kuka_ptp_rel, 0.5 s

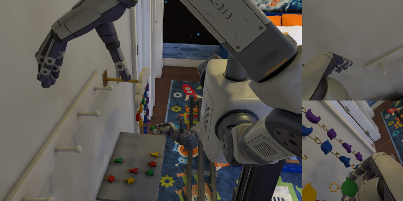R joints -38 30 -27 123 112 87 13, 300 -348 246, 94 -24 -25, -29 -94 -18, 17, tips 15 23 124, 16 66 125, 6 45 63, -10 43 56, -22 41 51. L joints 0 136 43 73 125 -96 15, 413 368 921, 0 0 -100, -100 0 0, 96, tips 15 12 123, 21 -106 124, 4 -106 125, -13 -107 122, -28 -104 102. Torso joints 940. Base. Camera 310 763 1120, 1 -85 -53, -100 -1 0

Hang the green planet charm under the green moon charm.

R: PTP_REL {A1 -5.64, A2 5.37, A3 6.42, A4 3.33, A5 -4.75, A6 -0.54, A7 12.16}
R: GRIP(1.8)
